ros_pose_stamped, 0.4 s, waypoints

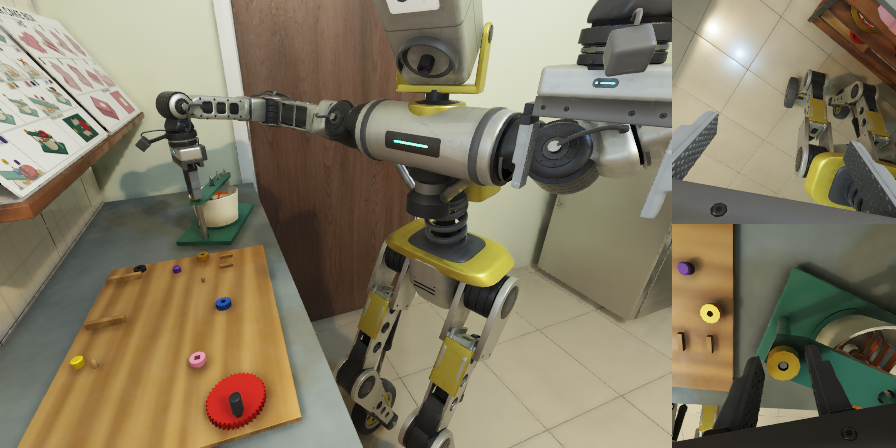R 348 -482 149, 0 1 -100, -10 -99 0, 36. L 195 281 309, 0 0 -100, 0 -100 0, 110. Base. Camera 613 359 441, -59 -67 -44, -74 67 -3
right_pose: {position: {x: 0.3481, y: -0.4823, z: 0.1493}, orientation: {x: -0.999, y: 0.051, z: 0.002, w: 0.003}}
right_gripper: {position: 0.0364}
left_pose: {position: {x: 0.1949, y: 0.2809, z: 0.3092}, orientation: {x: 1.000, y: 0.000, z: 0.000, w: 0.000}}
left_gripper: {position: 0.1100}
base: {forward: 0.0000, left: 0.0000, turn_left: 0.000}

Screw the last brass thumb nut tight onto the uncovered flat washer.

right_pose: {position: {x: 0.3555, y: -0.4726, z: 0.1768}, orientation: {x: -0.999, y: -0.050, z: 0.001, w: 0.003}}
